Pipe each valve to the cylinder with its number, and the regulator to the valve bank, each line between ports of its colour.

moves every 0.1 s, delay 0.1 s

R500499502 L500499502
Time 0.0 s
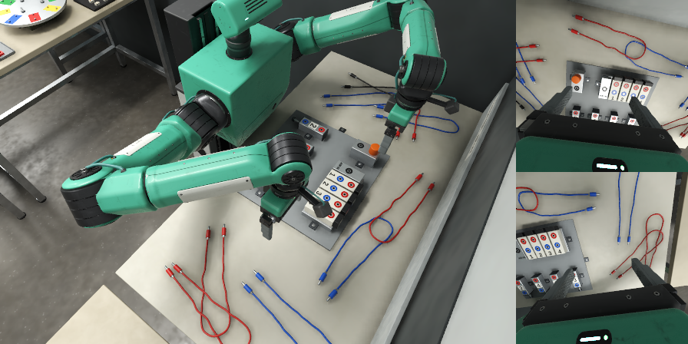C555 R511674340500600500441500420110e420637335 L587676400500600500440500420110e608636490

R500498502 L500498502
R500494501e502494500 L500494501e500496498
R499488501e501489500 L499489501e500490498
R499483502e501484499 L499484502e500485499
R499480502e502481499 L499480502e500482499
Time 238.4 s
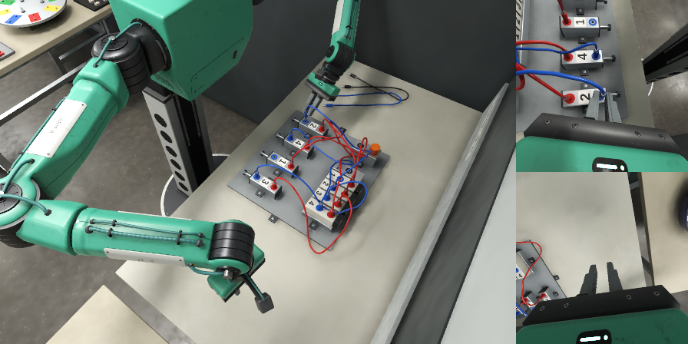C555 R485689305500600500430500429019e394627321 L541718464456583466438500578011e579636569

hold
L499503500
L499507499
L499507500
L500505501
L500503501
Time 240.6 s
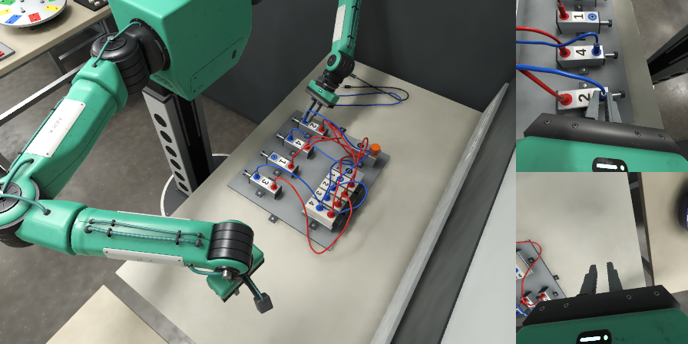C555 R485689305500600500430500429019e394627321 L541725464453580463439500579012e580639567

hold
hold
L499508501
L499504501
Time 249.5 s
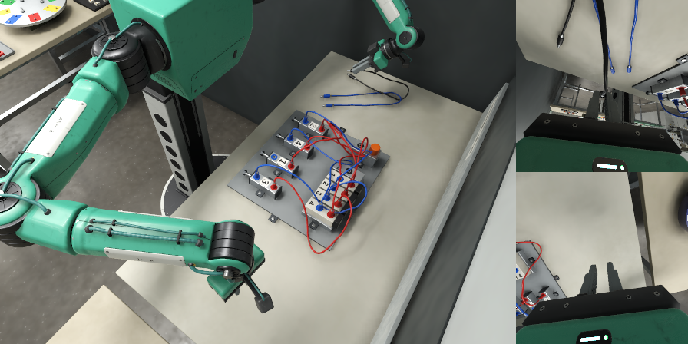C555 R485688305500600500430500429019e394627321 L588703506440576523464500407011e579628570

L494457466493517486500e506486490
L493469457491518485500e511485480
L492481449489519485500
L491492444488520485500
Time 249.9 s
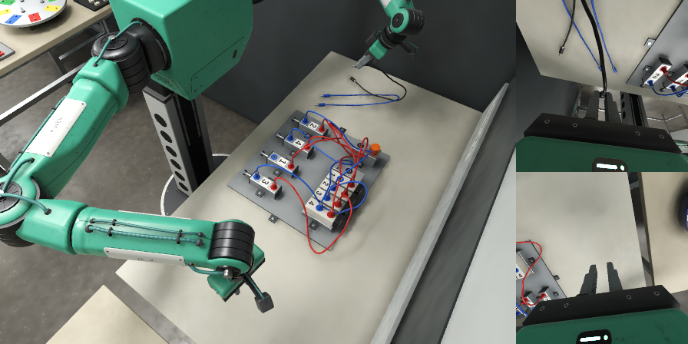C555 R485689306500600500430500429019e394627321 L585688490465590526441500419011e581622567

L491498442486520485500
L490502441485520486500
L490501440484520488500e514496463
L490501439483520489500e512497465
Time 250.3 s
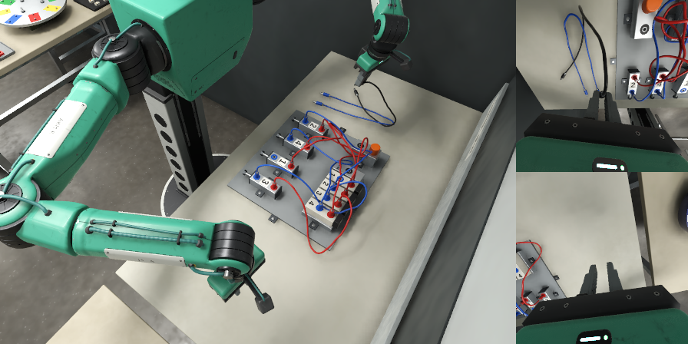C555 R485689305500600500430500429019e394627321 L581687465491599513420501440011e587619552

L490501439481520490500e509500467
L488502439481520492500e508504470
L488501439480520493500e507508471
L489507441480520494500e506513474
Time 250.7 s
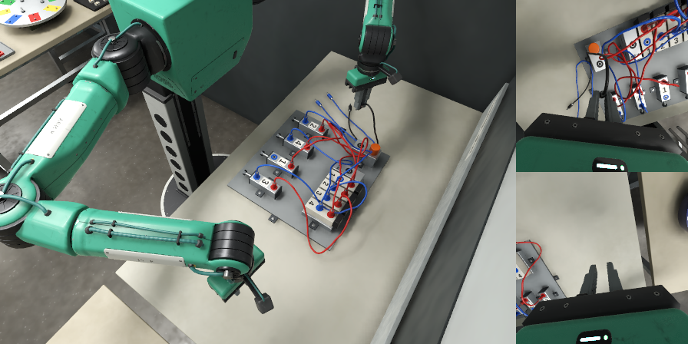C555 R485689305500600500430500429019e394627321 L576687438504599487406500467011e591618537

L490516446480520495500e505519479
Re503501499 L492526450479521497500e502527484
L493534457479520499500e501533489
L495541467483516500500e500536491
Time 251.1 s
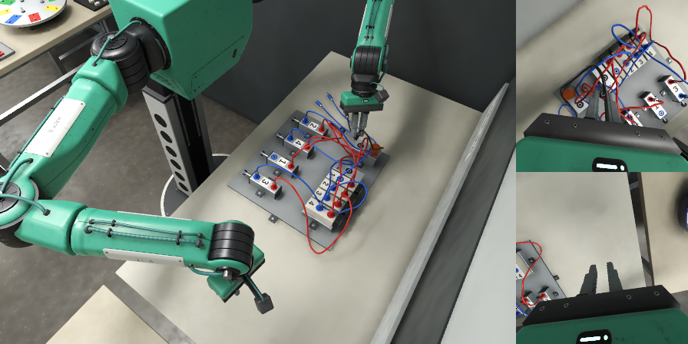C555 R485689305500600500430500429019e394626321 L571695415501591458400500497011e593625527

L497539476487511500500e499531492
L498535488492506500500e498525492
L499527497497502500500
L500515502
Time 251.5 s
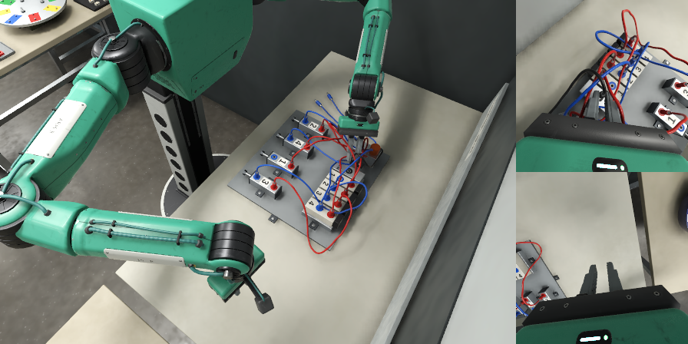C555 R485689305500600500430500429019e393627321 L569711405493583445401500512011e593638524

L500505502500500500500
hold
hold
hold
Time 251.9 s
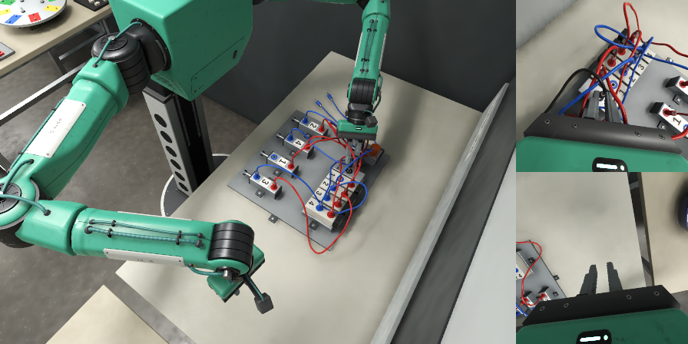C555 R485689305500600500430500429019e393627321 L569713405493583445401500512011e592640523

L500500502
L501500502
L501500502
hold
hold
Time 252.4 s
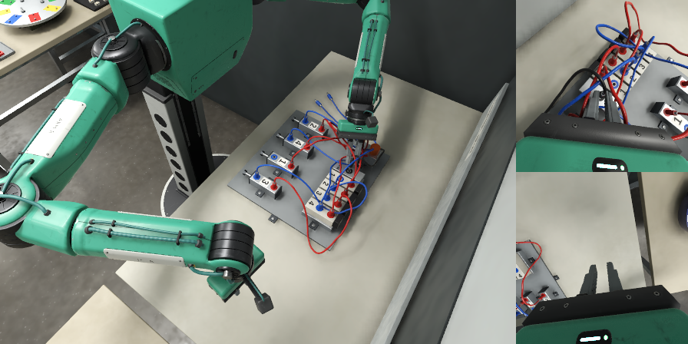C555 R485689305500600500430500429019e394627321 L570713406493583445401500512011e592640523

L500502501
L500505501
L500506501
L500505501
L500503501
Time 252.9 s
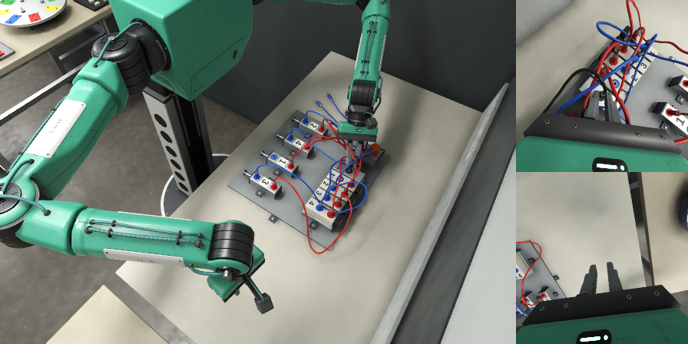C555 R485689305500600500430500429019e394627321 L570715406493583445401500512011e592641523

L499503501
L499503502
L500502502
L500501501
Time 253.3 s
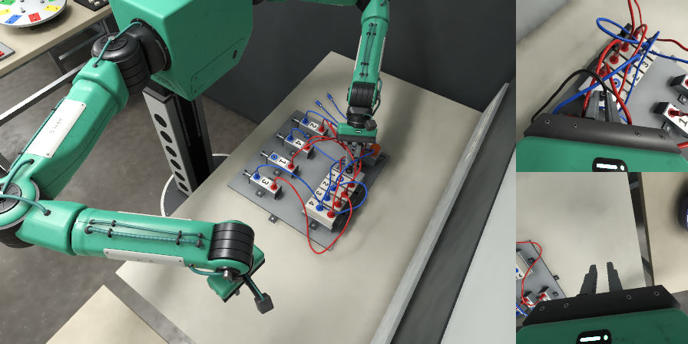C555 R485689305500600500430500429019e394627321 L570717406493583445401500512011e592642523

hold
hold
L500504501
L500508501
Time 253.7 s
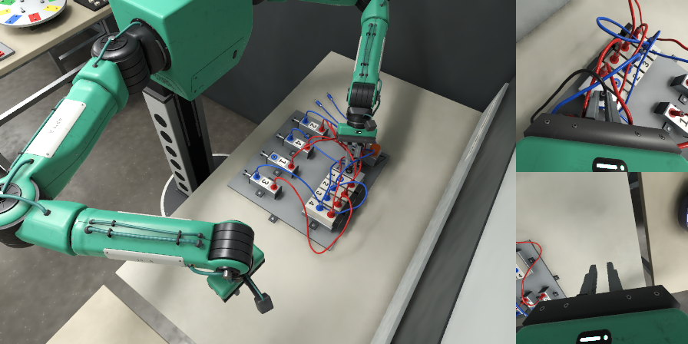C555 R485689305500600500430500429019e394627321 L570717406493583445401500512011e592642523

L500510502
L500511501
L500514501504500500500
L500515501506500499500
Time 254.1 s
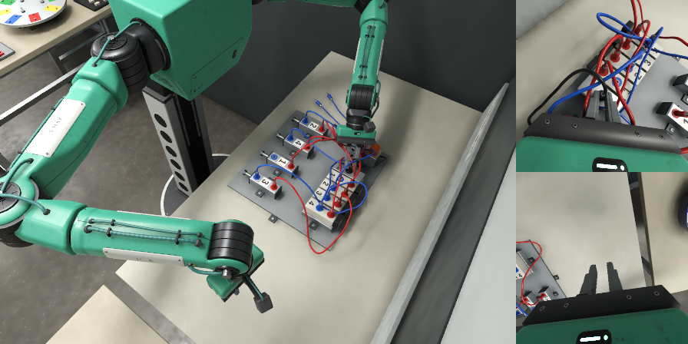C555 R485688306501600500430500429019e394627321 L570720406493583444401500512011e592644523

L500513502500500500500
L500513502494500501500
L500513502497500501500
L500512502504500500500
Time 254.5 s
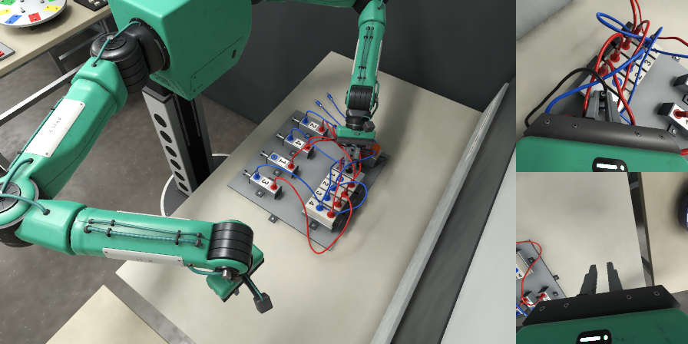C555 R485689305501600500430500429019e394627321 L570720405493580440401500512012e592645524

L500512502506500500500
hold
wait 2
L500508502
L500504502e501496492
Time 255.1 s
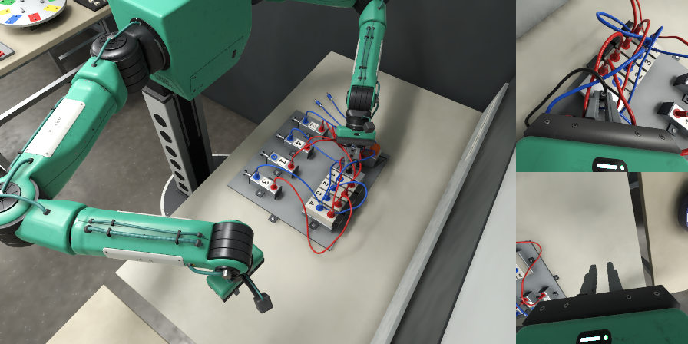C555 R485689305501600500430500429019e394627321 L570720405493581442401500513011e592645524

L500501502
L500498502
L500498502502499499500
hold
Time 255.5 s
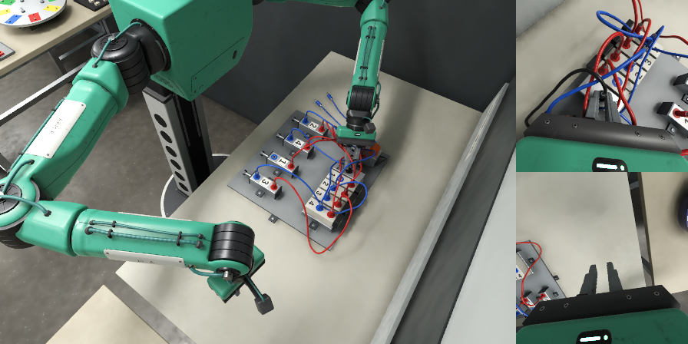C555 R485689305500600500430500429019e394627321 L570720405492582444401499512011e592644523

hold
L500498502500500500500
hold
L500498502500500500510
L500498502500500500508
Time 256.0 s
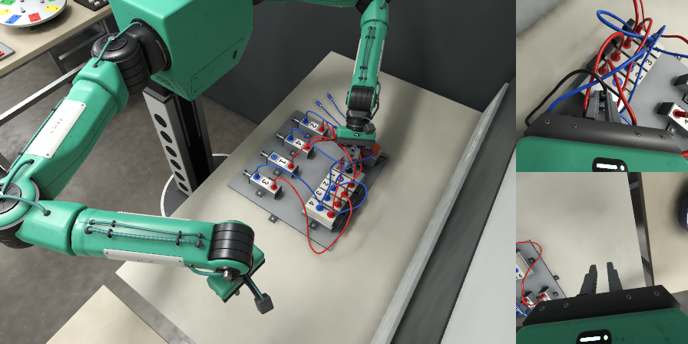C555 R485689305500600500430500429019e393627321 L570720405493583445401500512011e592643522

hold
hold
hold
hold
L500491506
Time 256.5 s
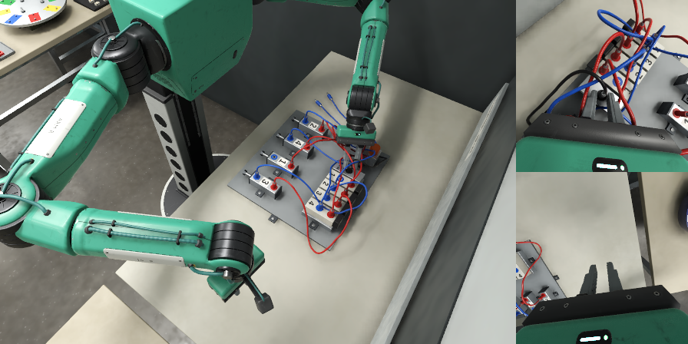C555 R485689305500600500430500429019e394627321 L570720406493583445401500512019e592643523

L501481512
L501470517
L501463518501500500500
L501456513504500499500
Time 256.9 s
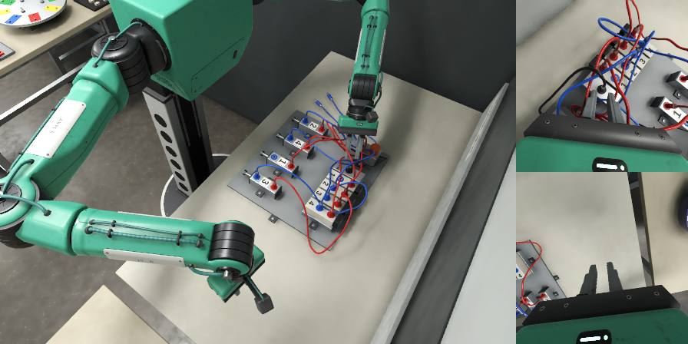C555 R485689305500600500430500429019e393627321 L570711411493583445401500512019e592639528

L500452507507500499500e502470497
L499452503508500500500e503469493
L499455502507500500500e501472491
L499466502506501499500
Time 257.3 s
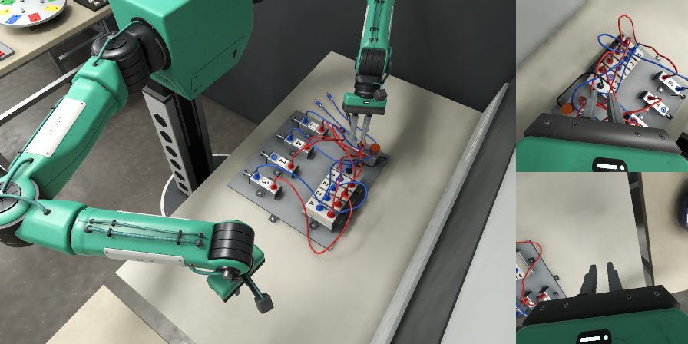C555 R485689305500600500430500429019e394627321 L571691413494588453401500511019e593627530

L500475502504501499500
L500488502502500500500
L500495502
hold
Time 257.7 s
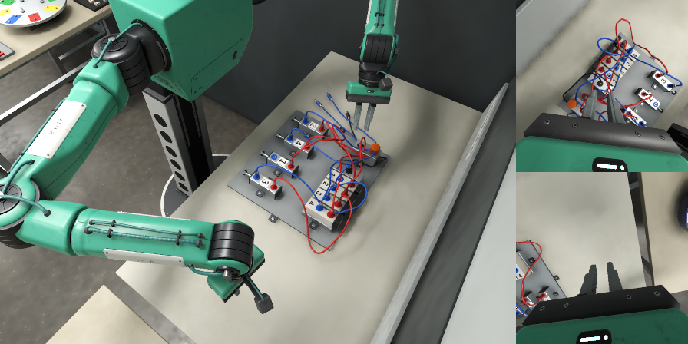C555 R485688305500600500430500429019e394627321 L571682414495590458401500512019e593621528

hold
L499502509505498500500
L498504518510495499503
L497505529516493499500
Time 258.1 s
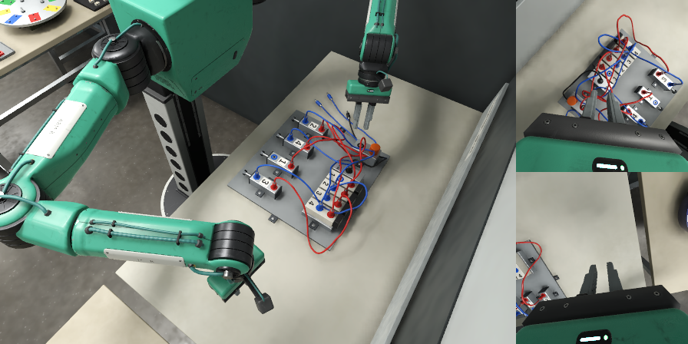C555 R485689305500600500430500429019e394627321 L571683416496592462400500510021e593621528

L497505538520491499500
L496503546523490500500e499485497
L495501551525489501505e499485499
L495500553525489502500e499489501
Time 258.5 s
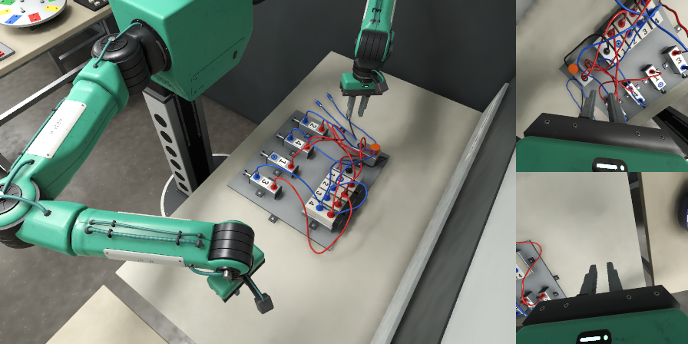C555 R485689305500600500430500429019e393627321 L570685433500600491400500496027e592616527

L494499555525489503503e499493504
L494498555525489505500e498494503
L494499554525489506503
L494507552525489506500
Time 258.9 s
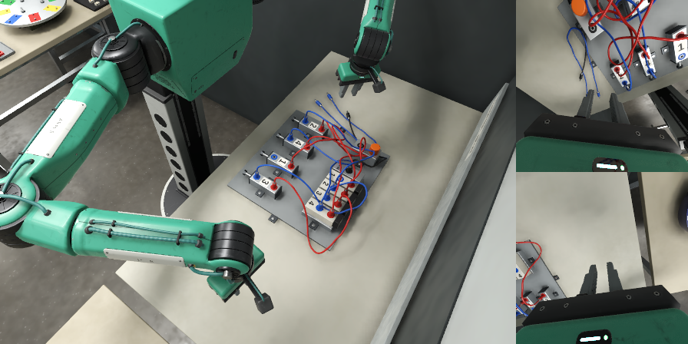C555 R485689305500600500430500429019e394627321 L568685455494596526402500479033e592612529

L494516548524489507500
L495530539522490508500
L496541530519491507500e504523485
L497547523517492506500e504527480
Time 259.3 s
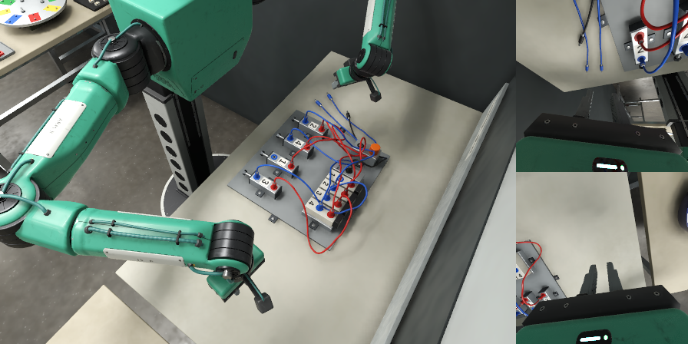C555 R485688305500600500430500429019e394627321 L566694473479581554407499464033e592616531

L497548519515493507500e504530481
L497547518514493507500e502533480
L498542516512494506500e501529482
Re503501498 L498534513509495504500
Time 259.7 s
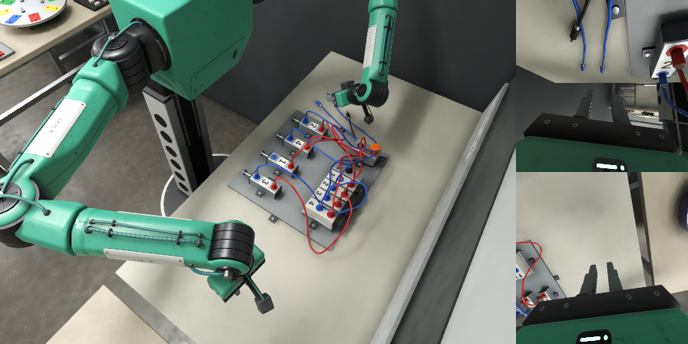C555 R485688305500600500430500429019e394627321 L565712480466566567410500455033e593628523

L499522508506497503500
L499511504
hold
hold
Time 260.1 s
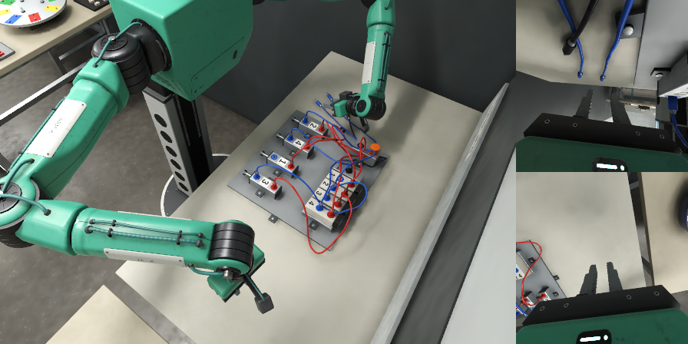C555 R485689305500600500430500429019e393627321 L565723484460557572413500451033e593636519

hold
L500499501500500500500
L497502505
L493506512500499500500
L489511520500499500496
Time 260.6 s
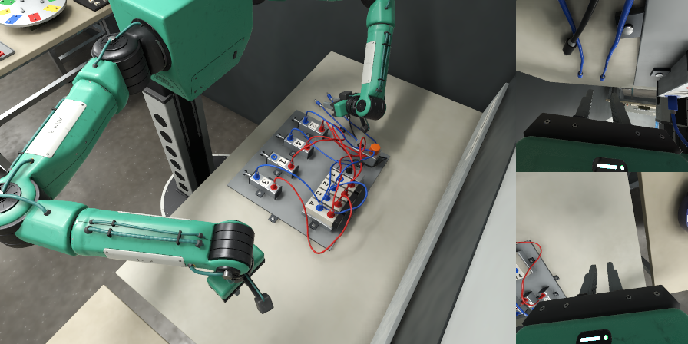C555 R485689305500600500430500429019e394627321 L564724484460557572413500451033e593636519

L486514525
L486516525500499500500
L490517520
L493517512
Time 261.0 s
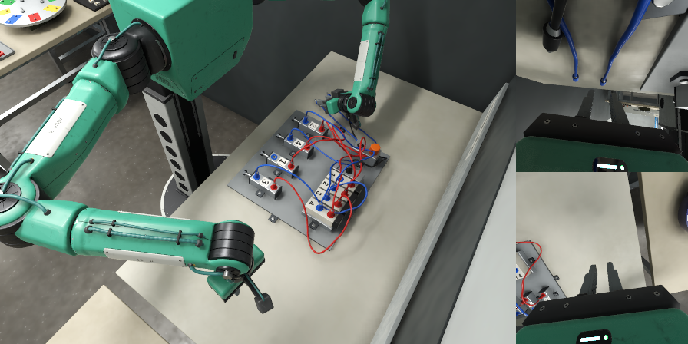C555 R485689305500600500430500429019e394627321 L559729493459557571413500450029e593639526

L497516505
L499511502
hold
hold
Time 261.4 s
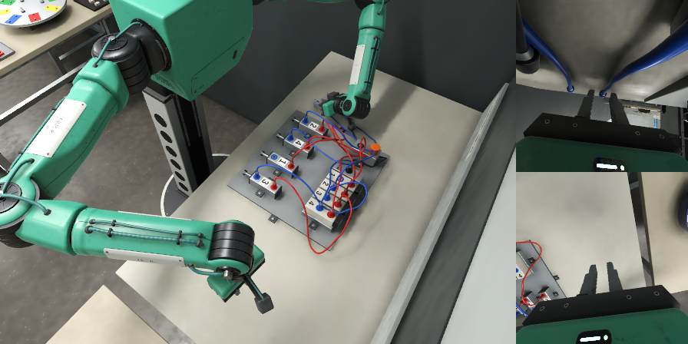C555 R485689305500600500430500429019e394627321 L558736496458557571414500450029e592643526

L500501501499500500471
hold
hold
hold
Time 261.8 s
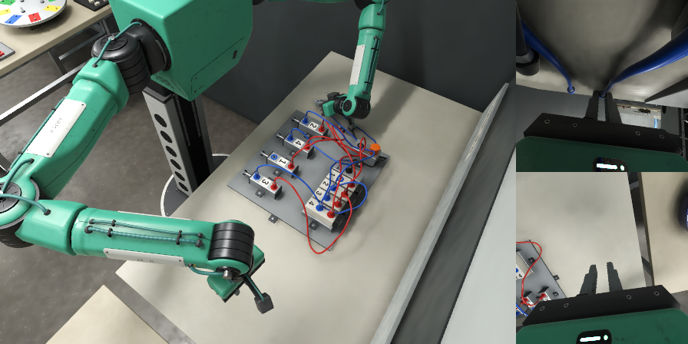C555 R485689305500600500430500429019e394627321 L558736497458557571414500450012e592642526

hold
hold
L499488500
L499474498498500499500
L499460492495499497500
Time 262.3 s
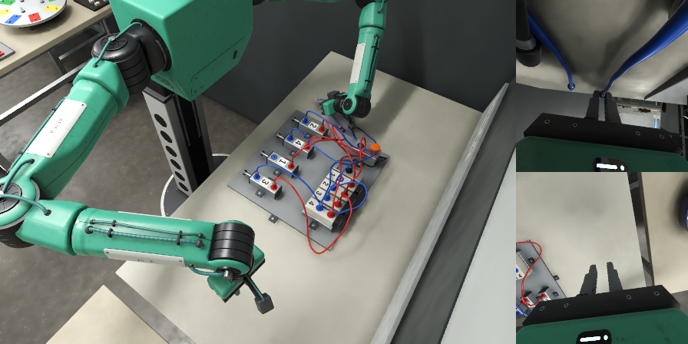C555 R485689305500600500430500429019e394627321 L558733496459557571414500450011e592642527

L499452487492499495500e500470516
L499448482490499493500
L500446479488498493500
L500446478488498493500e497468516
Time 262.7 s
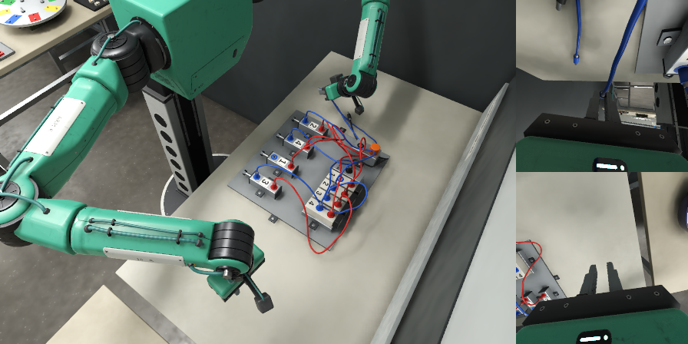C555 R485688305500600500430500429019e394626321 L558712490463569562414500449011e592630535

Re503504499 L501445478487499492500
L501447475487499491500
L500452470486498491500
L501464457483498490500e499478489
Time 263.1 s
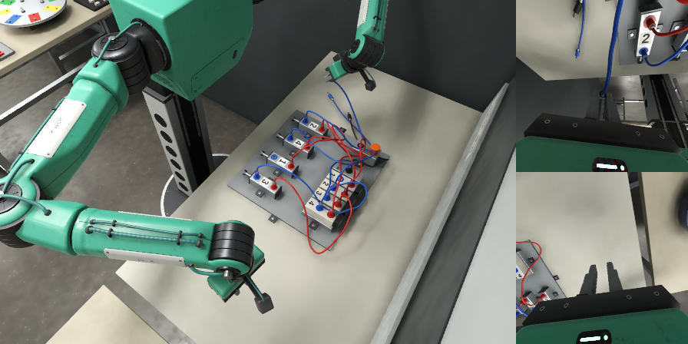C555 R485689305500600500430500429019e394627321 L558690479472584546415501447011e590617542

L502479446481498488500
L503491440481498487500
L503498436480498486500
L503502437480498486500
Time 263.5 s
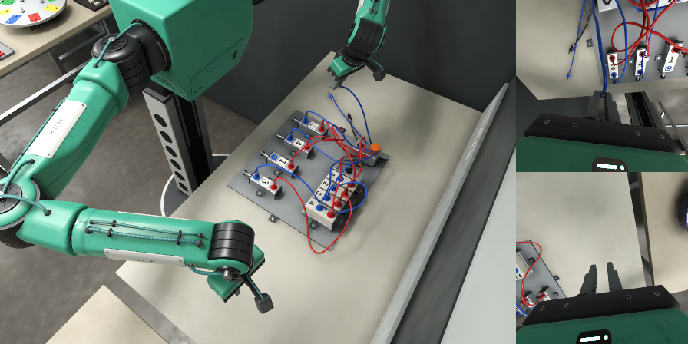C555 R485689305500600500430500429019e394628321 L559682456487597520417500444011e591610534

L503502436480498486500e503494462
L503502437480498486500
L503503437480498486500
L504513441480498486500
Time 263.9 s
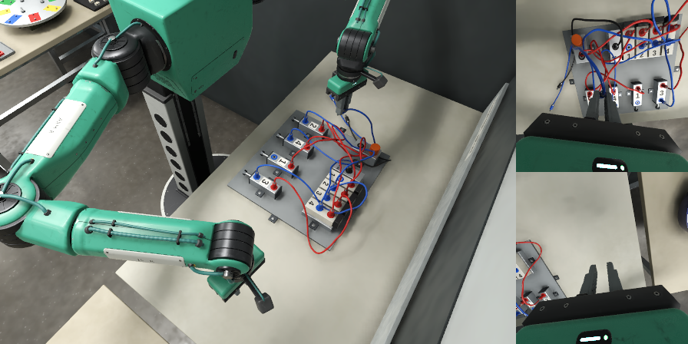C555 R485689305500600500430500429019e394627321 L560682428507599492419501442011e592607518

L504524445480498485500
L503536455482498486500
L502544464484498487500e499535467
L502547474486499490500e499537476
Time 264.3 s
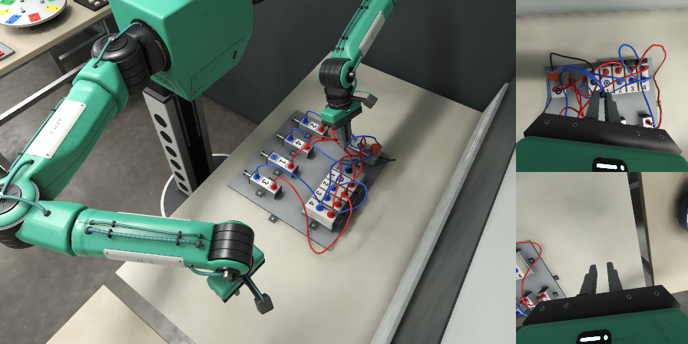C555 R485689305500600500430500429019e394627321 L561694405526590466421500439011e592614502

L501545483490500493500e498536481
L501537493495500495500
L500528499498500498500
L500515501
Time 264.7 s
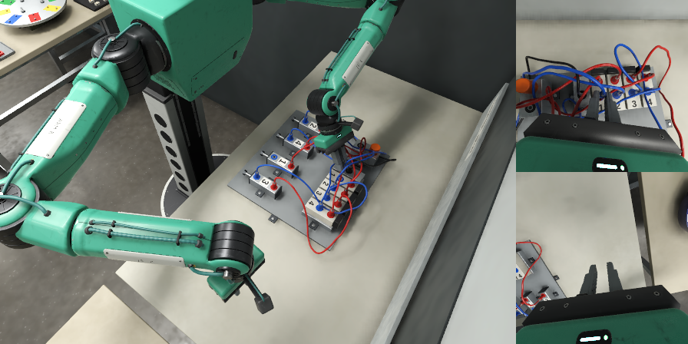C555 R485689305500600500430500429019e394627321 L561711398535583456421500438011e591628494

L500505502
hold
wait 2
L500503502
L500506502
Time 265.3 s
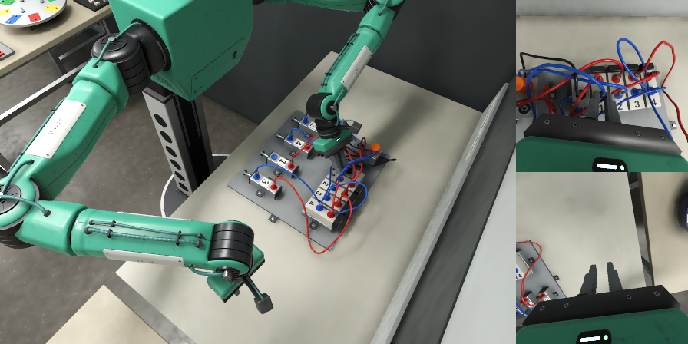C555 R485689305500600500430500429019e393627321 L561713398534583456421500438011e591631493

L500506502
L500505501
L500504501
L500503501
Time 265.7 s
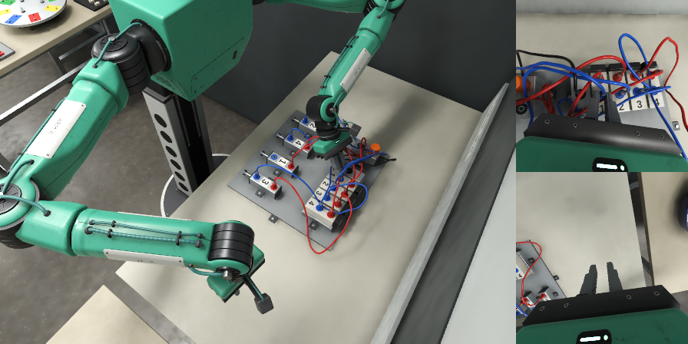C555 R485689305500600500430500429019e394627321 L561716398534583456421500438011e590633493

L500502502
L500502502
hold
hold
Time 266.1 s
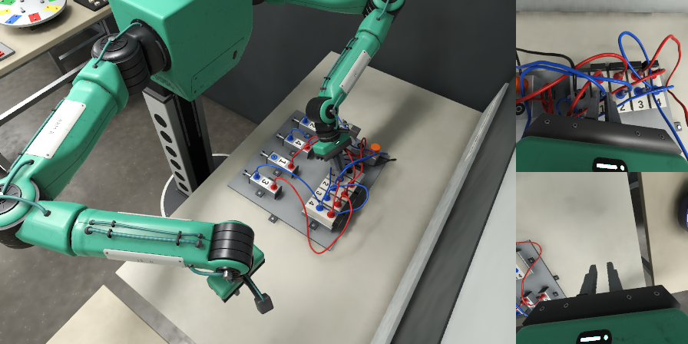C555 R485689305500600500430500429019e394627321 L561717398534583456421500438011e590634493

hold
L500504502
L500508502e499503497
L500510502
L500511501
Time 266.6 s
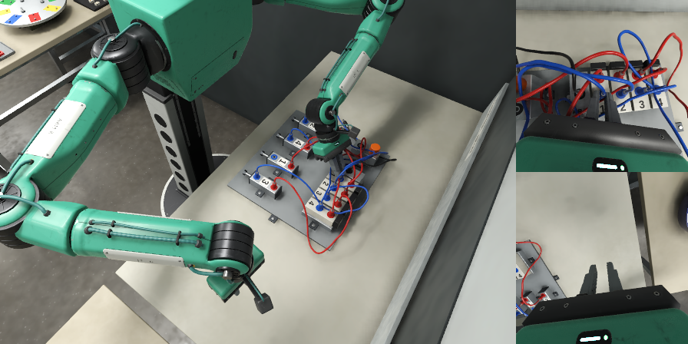C555 R485689305500600500430500429019e394627321 L561719398534583455421500439011e590635493

L500513501503500502500
L500513501504500503500
L500513502500500500500
L500514502496500496500
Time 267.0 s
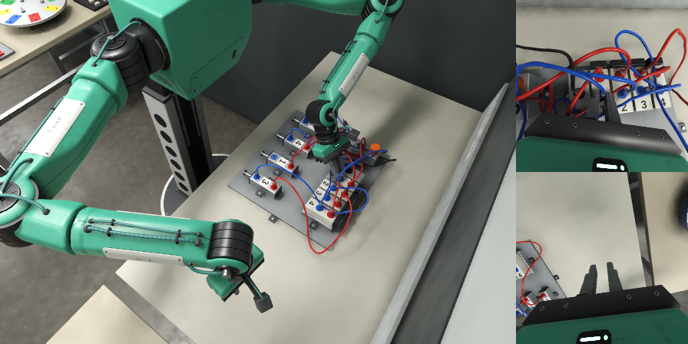C555 R485688306501600500430500429019e394627321 L561720398534583456421500438011e590636492

L500513502499500499500
L500512502504500504500e499499495
hold
hold
